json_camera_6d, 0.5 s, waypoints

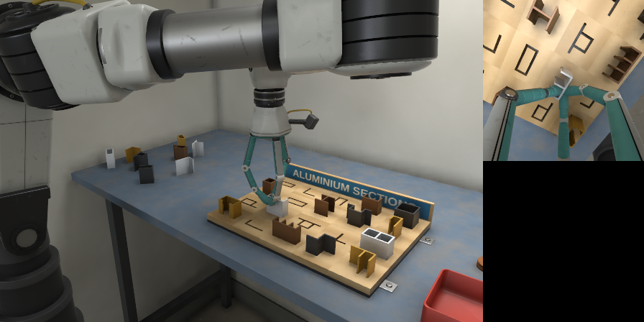R 61 81 820, 4 94 35, -67 28 -68, 0, tips 0 -8 199, 5 3 199, -4 3 199. Base. Camera 1217, -2 -94 -35
{"arm": {"position": [0.061, 0.081, 0.820], "rotation": [0.739, 0.211, -0.640, -0.673, 0.282, -0.684], "gripper": 0.000, "thumb": [0.000, -0.008, 0.199], "index": [0.005, 0.003, 0.199], "middle": [-0.004, 0.003, 0.199]}, "base": [0.000, 0.000, 0.000]}

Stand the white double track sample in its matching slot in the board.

{"arm": {"position": [0.061, 0.085, 0.822], "rotation": [0.739, 0.212, -0.639, -0.673, 0.282, -0.684], "gripper": 0.000, "thumb": [0.000, -0.001, 0.197], "index": [-0.003, -0.002, 0.196], "middle": [0.003, -0.002, 0.196]}, "base": [0.000, 0.000, 0.000]}
